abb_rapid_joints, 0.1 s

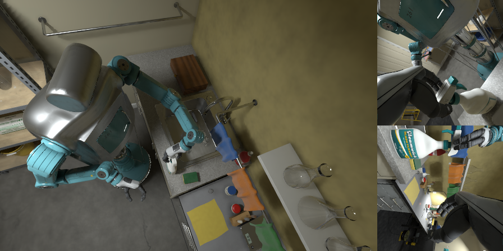R joints -24 18 -24 139 -41 -58 -7, 347 -238 215, 51 -59 -63, 84 50 21, 45, tips 15 16 125, 21 77 125, 4 77 126. L joints 56 14 -49 78 87 -96 -93, 431 25 259, 16 -20 -96, 78 63 0, 46, tips 15 -17 124, 21 -77 125, 4 -77 125. Torso joints 545. Base. Camera 467 -227 1278, -3 42 -91, 91 39 15
T_ROB_R: MoveAbsJ [-23.8,17.9,-23.7,139.2,-40.9,-57.8,-6.5], vmax, fine, tool0;
T_ROB_R: g_MoveTo 45.3;
T_ROB_R: Set_thumb [14.5,16.4,124.6];
T_ROB_R: Set_index [21.2,76.6,125.4];
T_ROB_R: Set_middle [4.4,76.8,125.7];
T_ROB_L: MoveAbsJ [56.3,14.1,-49.0,77.8,87.3,-96.2,-93.4], vmax, fine, tool0;
T_ROB_L: g_MoveTo 45.6;
T_ROB_L: Set_thumb [14.7,-16.6,124.0];
T_ROB_L: Set_index [21.1,-77.0,125.1];
T_ROB_L: Set_middle [4.4,-77.4,125.2];
Set_torso [544.8];
Set_base [0.0,0.0,0.0];

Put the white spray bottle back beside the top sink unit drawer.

T_ROB_R: Set_thumb [14.6,16.4,124.5];
T_ROB_R: Set_index [21.2,76.8,125.5];
T_ROB_R: Set_middle [4.4,76.6,125.7];
T_ROB_L: MoveAbsJ [56.3,14.1,-49.0,77.8,87.3,-96.2,-93.3], vmax, fine, tool0;
T_ROB_L: g_MoveTo 37.2;
T_ROB_L: Set_thumb [14.7,-21.7,124.0];
T_ROB_L: Set_index [21.1,-73.0,125.1];
T_ROB_L: Set_middle [4.4,-72.4,125.2];
